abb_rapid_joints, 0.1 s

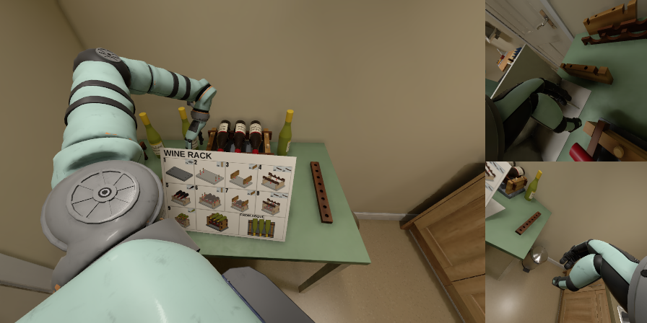R joints 47 104 -27 140 110 -70 59, 344 -256 352, 0 0 -100, 92 38 0, 26, tips 12 20 105, 20 59 105, 6 59 105. L joints 84 90 -113 82 -95 107 -22, 328 534 175, 11 4 -99, 96 24 12, 36, tips 13 -15 104, 20 -63 105, 5 -64 105. Torso joints 369. Base. Head 42 46. Camera 64 54 640, 50 46 -73, 67 -75 -2
T_ROB_R: MoveAbsJ [46.6,103.6,-26.7,140.4,109.6,-70.0,58.8], vmax, fine, tool0;
T_ROB_R: g_MoveTo 25.9;
T_ROB_R: Set_thumb [12.5,20.1,104.8];
T_ROB_R: Set_index [20.0,58.7,104.9];
T_ROB_R: Set_middle [5.5,58.6,105.2];
T_ROB_L: MoveAbsJ [83.8,89.5,-113.1,81.7,-95.3,106.6,-22.2], vmax, fine, tool0;
T_ROB_L: g_MoveTo 36.2;
T_ROB_L: Set_thumb [12.9,-14.7,104.2];
T_ROB_L: Set_index [19.7,-63.3,105.3];
T_ROB_L: Set_middle [5.3,-63.6,104.8];
Set_torso [368.6];
Set_base [0.0,0.0,0.0];
Set_head [41.7,45.8];

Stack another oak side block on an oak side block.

T_ROB_R: MoveAbsJ [46.6,103.5,-26.7,140.3,109.6,-70.1,58.8], vmax, fine, tool0;
T_ROB_R: g_MoveTo 26.3;
T_ROB_R: Set_thumb [12.5,19.6,104.8];
T_ROB_R: Set_middle [5.5,59.1,105.1];
T_ROB_L: MoveAbsJ [82.1,91.7,-111.7,81.8,-91.1,106.1,-15.9], vmax, fine, tool0;
T_ROB_L: g_MoveTo 36.3;
T_ROB_L: Set_thumb [13.0,-14.8,104.2];
T_ROB_L: Set_middle [4.6,-63.9,104.8];
Set_base [-0.1,0.1,0.0];
Set_head [41.6,45.8];
